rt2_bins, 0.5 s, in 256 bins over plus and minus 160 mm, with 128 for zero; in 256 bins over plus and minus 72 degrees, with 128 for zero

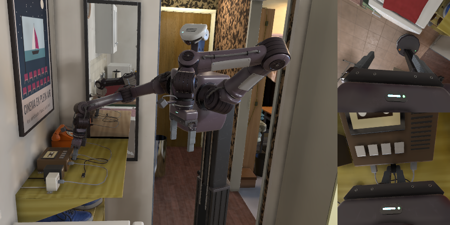R 559 -391 46, 19 -7 -98, -36 -93 0, 14. L 316 358 376, 0 0 -100, 0 -100 0, 110. Base. Camera 797 1175 732, -45 -86 -26, -89 45 5

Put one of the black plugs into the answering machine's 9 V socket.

0 137 125 129 127 126 127 255 128 129 128 128 128 128 0 128 128 128
